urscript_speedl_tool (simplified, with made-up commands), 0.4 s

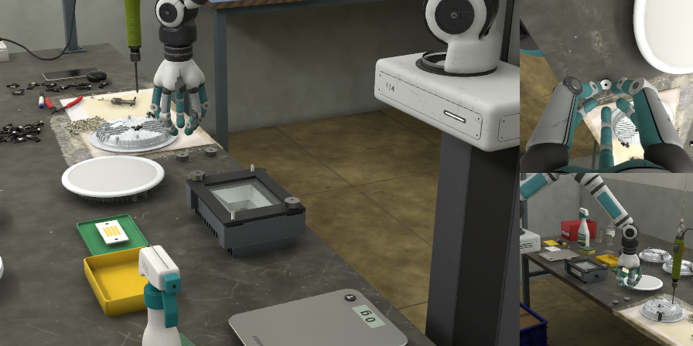R -169 632 1742, 0 100 0, -68 0 74, 34, tips 0 -25 146, 23 -7 146, 15 20 146, -15 20 146, -23 -8 146. Camera 716, 0 39 92, 100 0 0

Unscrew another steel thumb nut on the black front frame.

speedl(in_tool([0.083, -0.147, -0.083, 0.00, -0.01, 1.36]), a=5)
rq_move(200)
set_thumb([0.000, 0.000, 0.000])
set_index([0.000, 0.000, 0.000])
set_middle([0.000, 0.000, 0.000])
set_ring([0.000, 0.000, 0.000])
set_little([0.000, 0.000, 0.000])
